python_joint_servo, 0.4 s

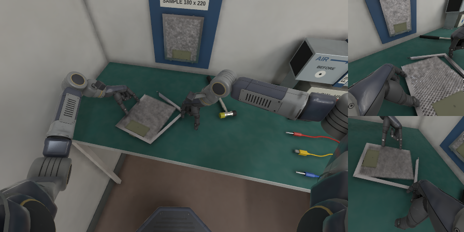R joints 35 82 -99 87 86 -55 24, 487 -56 26, -33 7 -94, 80 55 -24, 53, tips 15 -1 124, 14 92 126, 6 43 74, -10 40 66, -21 39 60. L joints 39 47 -39 64 70 -80 -21, 574 206 21, -21 -44 -87, -88 47 -2, 48, tips 23 -4 127, 18 -90 128, 6 -44 63, -10 -42 56, -22 -41 51. Torso joints 569. Base. Head 1 53. Camera 104 0 562, 60 1 -80, 2 -100 0
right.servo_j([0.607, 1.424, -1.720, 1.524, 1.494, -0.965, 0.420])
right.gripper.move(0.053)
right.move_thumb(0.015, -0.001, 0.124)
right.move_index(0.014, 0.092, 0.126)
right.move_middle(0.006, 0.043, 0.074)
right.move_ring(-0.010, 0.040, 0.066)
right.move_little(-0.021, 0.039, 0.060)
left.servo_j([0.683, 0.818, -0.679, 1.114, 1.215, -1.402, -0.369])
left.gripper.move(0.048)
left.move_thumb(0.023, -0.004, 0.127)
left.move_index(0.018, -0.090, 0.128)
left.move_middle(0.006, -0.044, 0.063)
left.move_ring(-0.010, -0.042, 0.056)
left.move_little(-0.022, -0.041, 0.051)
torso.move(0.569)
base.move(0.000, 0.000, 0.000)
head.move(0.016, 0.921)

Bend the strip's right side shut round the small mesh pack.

right.servo_j([0.495, 1.408, -1.695, 1.404, 1.482, -0.956, 0.481])
right.gripper.move(0.056)
right.move_thumb(0.015, 0.000, 0.124)
right.move_index(0.014, 0.097, 0.125)
right.move_middle(0.006, 0.043, 0.075)
left.servo_j([0.680, 0.802, -0.689, 1.095, 1.200, -1.393, -0.386])
left.gripper.move(0.033)
left.move_thumb(0.015, -0.016, 0.128)
left.move_index(0.016, -0.074, 0.128)
left.move_little(-0.021, -0.041, 0.052)
head.move(0.018, 0.921)
